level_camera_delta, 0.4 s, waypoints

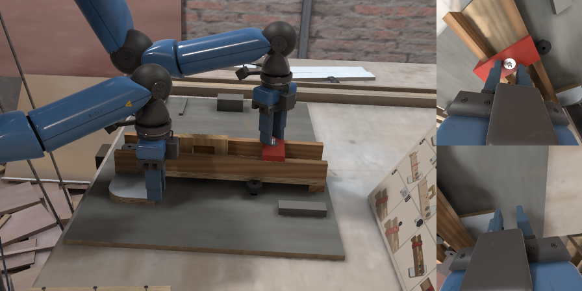R -114 532 835, 0 100 -1, -8 -1 -100, 29. L 133 492 1009, 0 100 0, -74 0 -68, 32. Base. Camera 1411, 1 46 89, 100 -2 0

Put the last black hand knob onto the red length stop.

R500500500500500500500 L493471485500453500504 B500500500
